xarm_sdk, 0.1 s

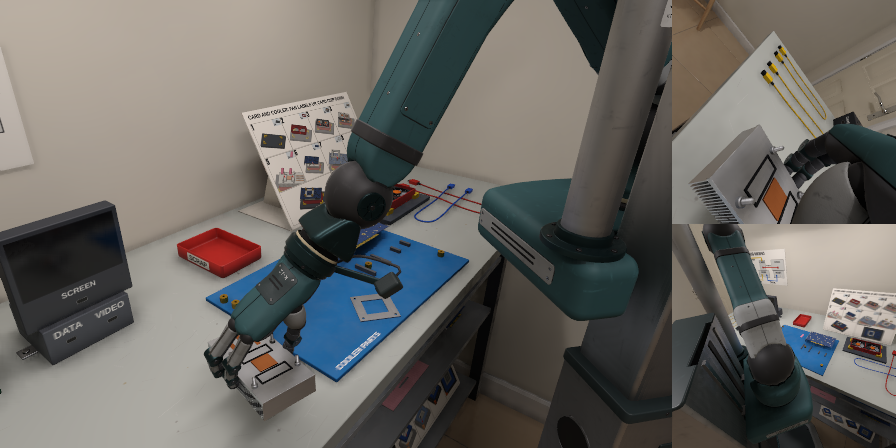R -29 550 94, 23 13 -97, -47 88 1, 64, tips 15 8 124, 21 87 125, 4 87 126. Base. Camera -455 542 478, 89 -17 -43, -19 -98 2
arm.set_servo_cartesian([-29.1, 549.6, 93.5, 179.6, 15.2, -151.9])
arm.set_gripper_position(566)
arm.move_thumb(15.3, 7.9, 124.4)
arm.move_index(21.4, 86.7, 125.5)
arm.move_middle(3.8, 87.1, 125.6)
base.move(0.0, 0.0, 0.0)

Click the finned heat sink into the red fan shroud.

arm.set_servo_cartesian([-29.1, 549.8, 105.3, 179.7, 15.1, -151.8])
arm.set_gripper_position(434)
arm.move_thumb(16.9, 38.2, 119.5)
arm.move_index(20.9, 67.9, 123.7)
arm.move_middle(3.9, 75.4, 124.2)
